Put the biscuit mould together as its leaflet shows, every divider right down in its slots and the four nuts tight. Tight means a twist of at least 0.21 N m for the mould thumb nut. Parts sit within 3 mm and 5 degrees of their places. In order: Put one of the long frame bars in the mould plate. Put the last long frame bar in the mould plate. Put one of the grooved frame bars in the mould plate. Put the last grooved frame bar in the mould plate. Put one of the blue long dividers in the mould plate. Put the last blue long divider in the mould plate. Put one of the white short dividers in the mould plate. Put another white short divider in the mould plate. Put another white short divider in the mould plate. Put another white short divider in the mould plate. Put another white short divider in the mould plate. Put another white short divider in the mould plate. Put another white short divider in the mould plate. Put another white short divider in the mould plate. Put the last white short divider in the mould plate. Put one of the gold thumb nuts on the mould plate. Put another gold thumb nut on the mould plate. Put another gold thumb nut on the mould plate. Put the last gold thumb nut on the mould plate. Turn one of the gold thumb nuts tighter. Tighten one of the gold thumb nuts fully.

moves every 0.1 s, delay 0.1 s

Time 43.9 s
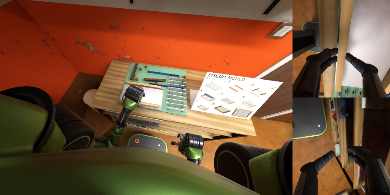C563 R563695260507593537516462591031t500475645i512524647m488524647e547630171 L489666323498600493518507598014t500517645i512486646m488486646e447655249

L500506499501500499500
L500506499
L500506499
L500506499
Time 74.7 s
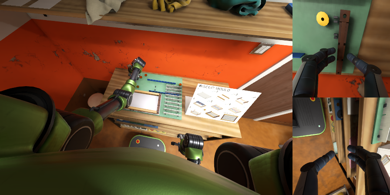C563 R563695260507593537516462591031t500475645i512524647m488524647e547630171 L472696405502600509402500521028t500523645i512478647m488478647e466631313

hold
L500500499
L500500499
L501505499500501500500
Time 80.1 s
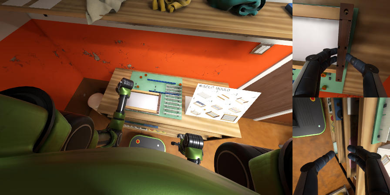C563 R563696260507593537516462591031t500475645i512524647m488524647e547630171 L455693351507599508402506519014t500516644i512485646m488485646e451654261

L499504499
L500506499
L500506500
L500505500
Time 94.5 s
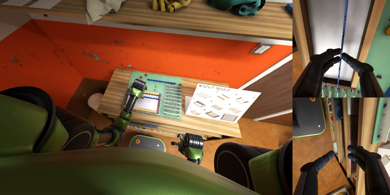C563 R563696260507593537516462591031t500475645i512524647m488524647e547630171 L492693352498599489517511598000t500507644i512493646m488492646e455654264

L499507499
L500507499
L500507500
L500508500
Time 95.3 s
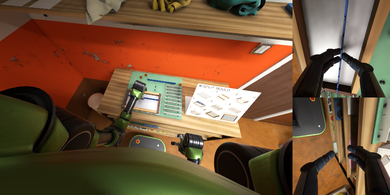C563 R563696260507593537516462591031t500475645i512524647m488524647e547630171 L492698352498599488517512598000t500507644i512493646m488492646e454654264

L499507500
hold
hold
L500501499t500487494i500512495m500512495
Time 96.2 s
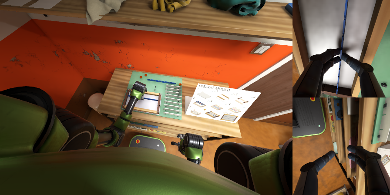C563 R563696260507593537516462591031t500475645i512524647m488524647e547630171 L492700352498599488517512598000t500507644i512492646m488492646e454654263

Lt500501500i500499500m500499500
Lt500502500i500498500m500498500
Lt500502500i500498500m500498500
hold
L499498500
L499493500
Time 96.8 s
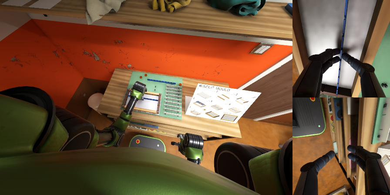C563 R563696260507593537516462591031t500475645i512524647m488524647e547630171 L492700352498599488517512598003t500510645i512490646m488490646e454654263

L500486500
L500478499
L503475502t500501500
L512480511500500499500t500502500i500499500m500499500
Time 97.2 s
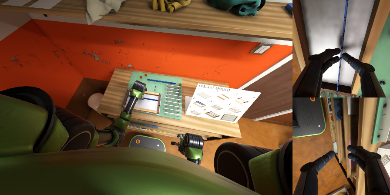C563 R563695260507593537516462591031t500475645i512524647m488524647e547630171 L492697352498599488517512598003t500510645i512490646m488490646e454654264

L523487523501500499500
L536494536502500498500t500502500
L546496546503500497500i500499500
L553497552503500496500
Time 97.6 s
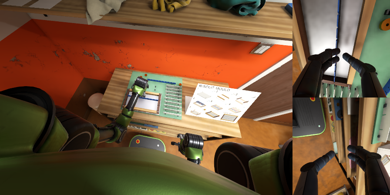C563 R563695260507593537516462591031t500475645i512524647m488524647e547630171 L496692356499599489517511598006t500512645i512489646m488489646e458653270

L555497555504500496500
L556497556504500496500
L556496556504500496500
L556496556504500496500
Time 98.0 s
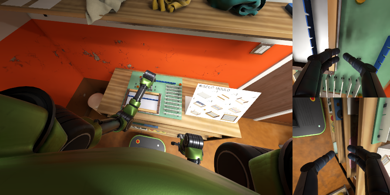C563 R563696260507593537516462591031t500475645i512524647m488524647e547630171 L514692373503600492518507598007t500513645i512488646m488489646e468647286

L556497555505500496500
L553500552505500496500
L548504547
L535510534503500497500
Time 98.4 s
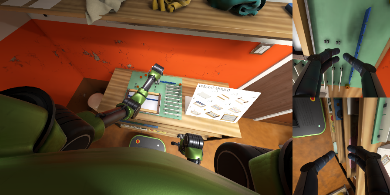C563 R563696260507593537516462591031t500475645i512524647m488524647e547630171 L531691391506600495518503598007t500513645i512488646m488489646e479635302

L521515521
L509513509
L503508503
hold
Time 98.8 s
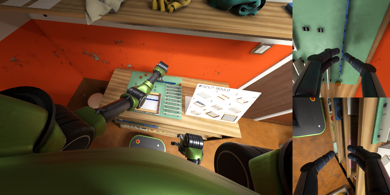C563 R563696260507593537516462591031t500475645i512524647m488524647e547630170 L540695400508600497518501598007t500513645i512488646m488489646e486624312

hold
hold
hold
L499506499
L499512499
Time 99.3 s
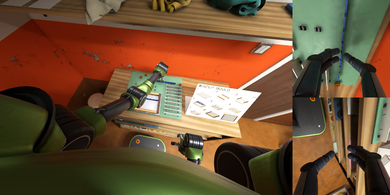C563 R563696260507593537516462591031t500475645i512524647m488524647e547630171 L540696400509600498518500598007t500513645i512488646m488489646e487623312

L499517499
L499517500501499500500
L499512499
L499507499
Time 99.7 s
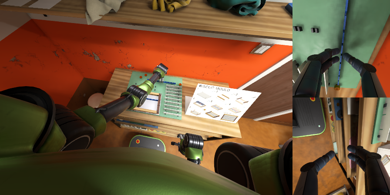C563 R563696260507593537516462591031t500475645i512524647m488524647e547630171 L540700400509600498518500598007t500513645i512488646m488489646e488622313

hold
hold
hold
hold
hold
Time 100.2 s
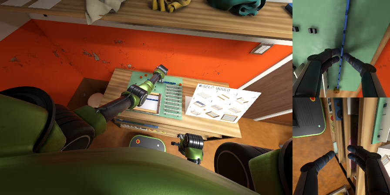C563 R563696260507593537516462591031t500475645i512524647m488524647e547630171 L540702400508600499517500599007t500513645i512488646m488489646e488621313

hold
L498499499
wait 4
Lt500496500i500504500m500504500
hold
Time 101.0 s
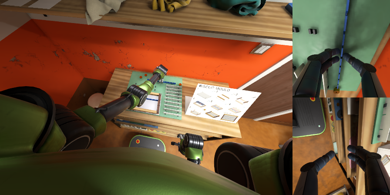C563 R563696260507593537516462591031t500475645i512524647m488524647e547630171 L540702400508600499517500599007t500513645i512488646m488489646e488622313

Li500504500m500504500
Lt500496500i500504500m500504500
L499493499t500501500i500505500m500499500
L499483499t500494497i500505498m500505498
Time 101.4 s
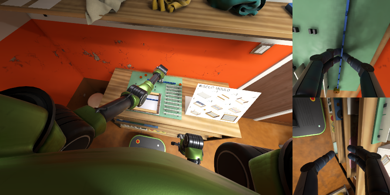C563 R563696260507593537516462591031t500475645i512524647m488524647e547630171 L540702400508600499517500599000t500509645i512492647m488492647e488622313

L497469496t500486493i500510495m500511495
L493456491499500500500t500480489i500513493m500516492
L483454478i500513493
L470465461498500500500i500514493m500515493
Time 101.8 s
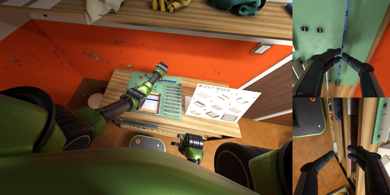C563 R563696260507593537516462591031t500475645i512524647m488524647e547630171 L539693399508600499517500599000t500507644i512493646m488493646e486625310

L458480446497500500500t500483491
L451491437m500515493
L447497434496500501500
L446499432496501501500
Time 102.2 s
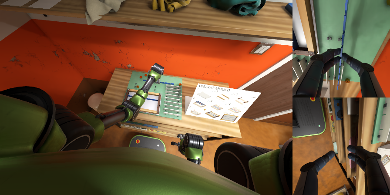C563 R563696260506593537516462591031t500475645i512524647m488524647e547630171 L527686384509600497517501599000t500507644i512493646m488493646e477639297

L446500432496501501500
L446500432496500501500
L447501432496500501500
L447500432496500501500
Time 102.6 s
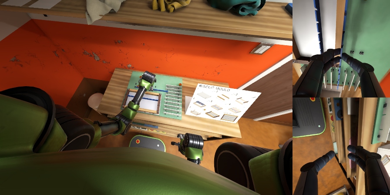C563 R563696260507593537516462591031t500475645i512524647m488524647e547630171 L511686364508599494517505598000t500507644i512493646m488493646e464650279

L449502434496500501500
L452504439i500515492
L461510450497500501500
L473516466
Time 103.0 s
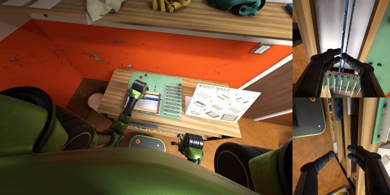C563 R563696260507593537516462591031t500475645i512524647m488524647e547630171 L496687344508599491517508598000t500507644i512493646m488493646e453654261

L485518481
hold
L498508497
L499504499
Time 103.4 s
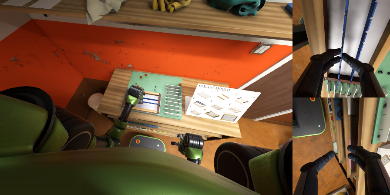C563 R563695260507593537516462591031t500475645i512524647m488524647e547630171 L491691338507599489517509598000t500507644i512493646m488493646e449655251

hold
hold
hold
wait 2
L500500500
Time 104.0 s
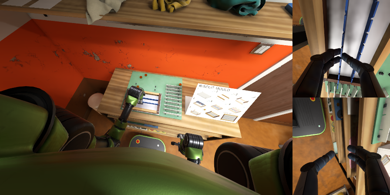C563 R563696260507593537516462591031t500475645i512524647m488524647e547630171 L491692338507599489517509598000t500507644i512493646m488493646e448655251

hold
L501500500
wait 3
L500500500499500500500
L499502501497500501500
L499503501495500501500
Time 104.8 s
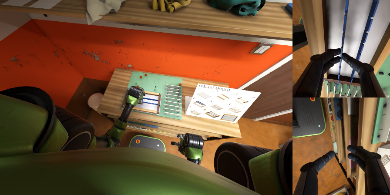C563 R563696260507593537516462591031t500475645i512524647m488524647e547630171 L491692338507599489517509598000t500507644i512493646m488493646e449655251

L499505501495500501500
L500506501
L500507501
L500507500t500484492m500516492
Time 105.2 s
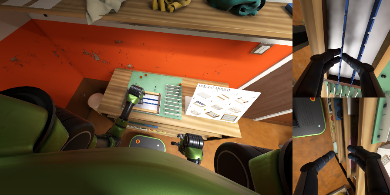C563 R563696260507593537516462591031t500475645i512524647m488524647e547630171 L491694338506599485517514597000t500507644i512493646m488493646e450655253

L499507500
L499507499
L500508499
L500508500
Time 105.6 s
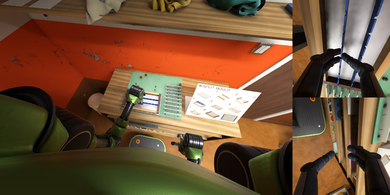C563 R563696260507593537516462591031t500475645i512524647m488524647e547630171 L491696338506599484517515597000t500507644i512494646m488493646e450655253

L500508500
L500507500
L500507499
L500506499
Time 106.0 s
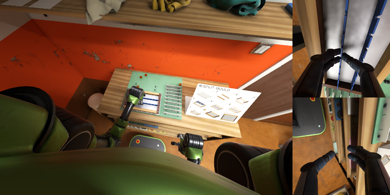C563 R563696260507593537516462591031t500475645i512524647m488524647e547630171 L491699338506599484517515597000t500507644i512494646m488493646e449655253

L500505499
hold
hold
hold
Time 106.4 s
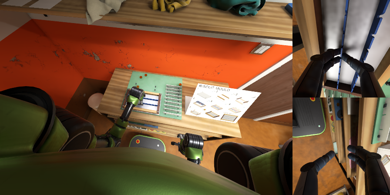C563 R563696260507593537516462591031t500475645i512524647m488524647e547630171 L491700338506599484517514597000t500507644i512494646m488493646e449655253

Lt500492496i500508496m500508496
Lt500500501i500501500m500501500
Lt500501500i500499500m500499500
Lt500502500i500498500m500498500
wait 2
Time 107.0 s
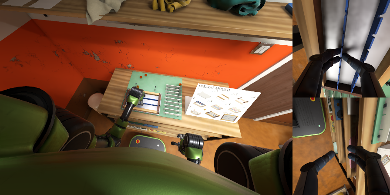C563 R563696260507593537516462591031t500475645i512524647m488524647e547630171 L491700338506599484517515597002t500510644i512491646m488491646e449655252

L499495500
L499485500
L500473500
L500462500
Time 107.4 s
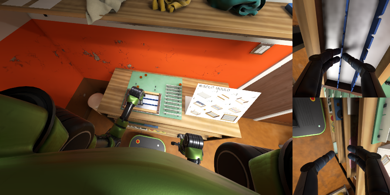C563 R563695260507593537516462591031t500475645i512524647m488524647e547630171 L491698338506599484517515597003t500510644i512491646m488491646e449655252

L502463494502502500500i500499500m500499500
L506473484504507499500t500501500i500498500m500498500
L510486472507512498500t500502501
L513495463509516497500i500498500
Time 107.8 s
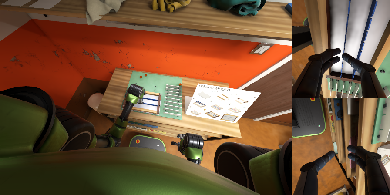C563 R563696260507593537516462591031t500475645i512524647m488524647e547630171 L492688336506599486520512597004t500511644i512490646m488490646e449655253

L513498462510517497500t500502501
L511499468508514497500i500499501m500499501
L508499478506510498500
hold
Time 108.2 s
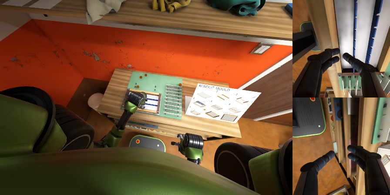C563 R563695261507593537516462591031t500475645i512524647m488524647e547630172 L496687326507600495536502593007t500513645i512488646m488488647e443654242

hold
L501500498500501499500
hold
hold
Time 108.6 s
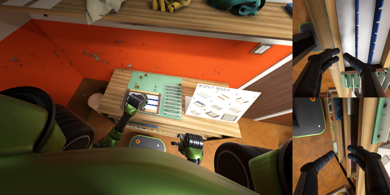C563 R563696260507593537516462591031t500475645i512524647m488524647e547630171 L497687324508600497539500592008t500513645i512488647m488488647e441653239

hold
B500497500
B500488500
L500500500 B500475500
B500462500
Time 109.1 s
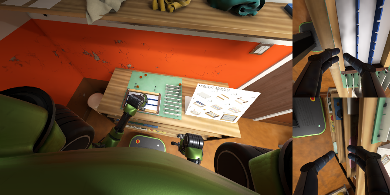C563 R564695260507593537516462591031t500475645i512524647m488524647e549630171 L498688324509600496540500592008t500513645i512488647m488488647e442653239

B500451501
B499442501
B499437501
B499435500
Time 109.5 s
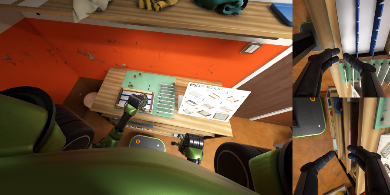C563 R564695260507593537516462591031t500475645i512524647m488524647e547630171 L498688324508600496540500592008t500513645i512488647m488488647e442653239

B500437500
B500441500
B500447501
B500456501
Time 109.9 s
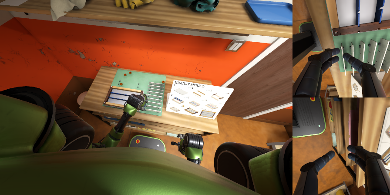C563 R563696261506593537516462591031t500475645i512524647m488524647e546630172 L496687324508600497540500592008t500513645i512488647m488488647e440653239

B500469500
B500482500
hold
hold
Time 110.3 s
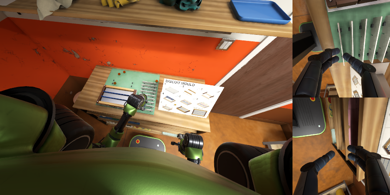C563 R562696261506593537516462591031t500475645i512524647m488524647e546630172 L495687324508600497540500592008t500513645i512488647m488488647e438653239

hold
hold
hold
hold
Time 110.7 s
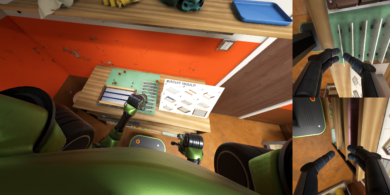C563 R564695260507593537516462591031t500475645i512524647m488524647e548630171 L497688324508600496540500592008t500513645i512488647m488488647e442653239

hold
hold
hold
L501503500500492500500
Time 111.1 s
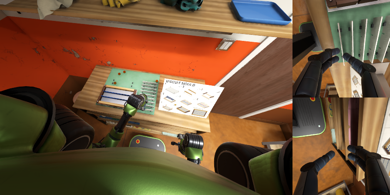C563 R563696260507593537516462591031t500475645i512524647m488524647e547630171 L497688324508600496540500592008t500513645i512488647m488488647e440653239

L503507499500484500500
L504514498500480500500
L504518498500482500500
L502515499
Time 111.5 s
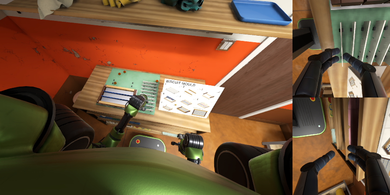C563 R563695260507593537516462591031t500475645i512524647m488524647e547630171 L498689324508600497528500596008t500513645i512488647m488488647e440653239

L501509500500494500500
hold
hold
hold
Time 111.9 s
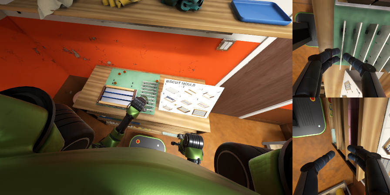C563 R563695260507593537516462591031t500475645i512524647m488524647e547630171 L498693323509600498519500598008t500513645i512488647m488488647e439653239

hold
L500505500
L499511500501499500500
L499515500
L499515500
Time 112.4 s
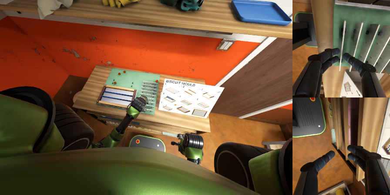C563 R563696260507593537516462591031t500475645i512524647m488524647e547630171 L498695324509600498518500598008t500513645i512488647m488488647e439653239

L500511500500500500500
hold
hold
hold
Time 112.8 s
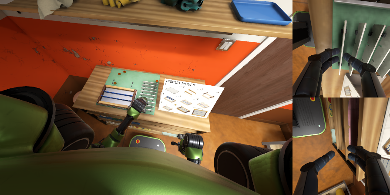C563 R563695260507593537516462591031t500475645i512524647m488524647e547630171 L498698324509600499518500598008t500513645i512488647m488488647e439653239

hold
Lt500496501i500505500m500505500
Lt500496501i500506500m500506500
Lt500495500i500506500m500506500
Lt500497499i500502499m500502499
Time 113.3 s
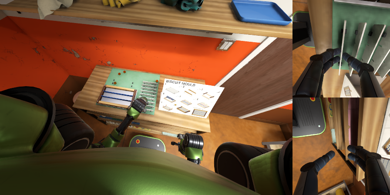C563 R563696260507593537516462591031t500475645i512524647m488524647e547630171 L498698324509600499518500598001t500510646i512492647m488492647e439653239

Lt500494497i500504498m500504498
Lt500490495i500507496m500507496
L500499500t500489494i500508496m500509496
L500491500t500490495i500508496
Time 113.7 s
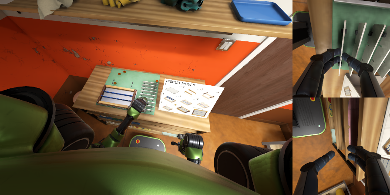C563 R563696260507593537516462591031t500475645i512524647m488524647e547630171 L498698324509600499518500598000t500508645i512493647m488493647e439653239

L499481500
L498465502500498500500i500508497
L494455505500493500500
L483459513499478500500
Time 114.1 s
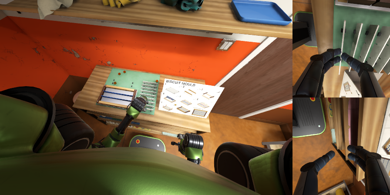C563 R563695260507593537516462591031t500475645i512524647m488524647e547630171 L498692324509600499517500599000t500508645i512493646m488493647e439653239

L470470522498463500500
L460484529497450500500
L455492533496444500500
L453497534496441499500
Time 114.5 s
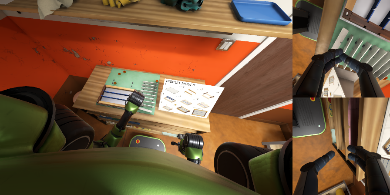C563 R563696260507593537516462591031t500475645i512524647m488524647e547630171 L489683330510600500481502598000t500504643i512496645m488496645e443654243

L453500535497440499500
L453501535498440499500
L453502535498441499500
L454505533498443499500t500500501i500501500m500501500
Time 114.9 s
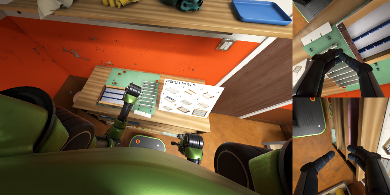C563 R563696260507593537516462591031t500475645i512524647m488524647e547630171 L475683341511599503427506568000t500504643i512496645m488496645e449655251

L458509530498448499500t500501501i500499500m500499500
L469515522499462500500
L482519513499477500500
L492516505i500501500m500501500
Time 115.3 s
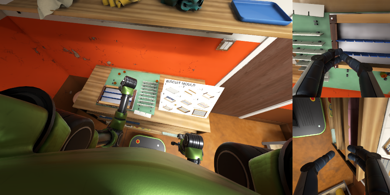C563 R563696260507593537516462591031t500475645i512524647m488524647e547630171 L463686349511599506403509523000t500505644i512495646m488495646e452654262

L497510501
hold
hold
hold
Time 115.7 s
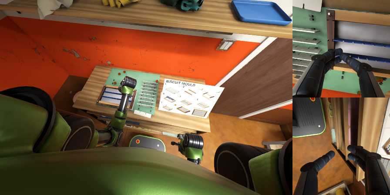C563 R563696260507593537516462591031t500475645i512524647m488524647e547630171 L462689350510599506402509518000t500505644i512495646m488495646e452654263

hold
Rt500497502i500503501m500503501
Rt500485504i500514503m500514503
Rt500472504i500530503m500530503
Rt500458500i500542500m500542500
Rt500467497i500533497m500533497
